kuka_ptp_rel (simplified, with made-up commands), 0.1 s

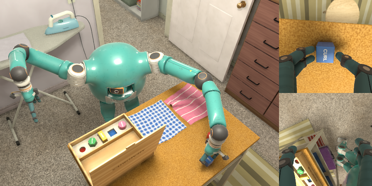R joints 113 146 -63 127 -58 98 10, 261 -460 175, 10 1 -99, -99 -7 -10, 126, tips 0 -75 146, 12 74 147, -12 74 147. L joints 123 65 -97 55 -71 85 -52, 657 354 40, 1 1 -100, 39 -92 0, 46, tips 0 31 145, 12 -32 146, -12 -32 146. Torso joints 360. Base. Camera 1115 -101 1136, -65 15 -74, 22 98 0

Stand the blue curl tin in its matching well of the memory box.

L: PTP_REL {A1 -0.09, A2 0.00, A3 0.01, A4 0.08, A5 -0.02, A6 -0.11, A7 0.06}
L: GRIP(39.8)
L: SET_thumb({thumb_x 0.0, thumb_y -2.2, thumb_z -0.2})
L: SET_index({index_x 0.0, index_y 2.1, index_z -0.3})
L: SET_middle({middle_x 0.0, middle_y 2.1, middle_z -0.2})
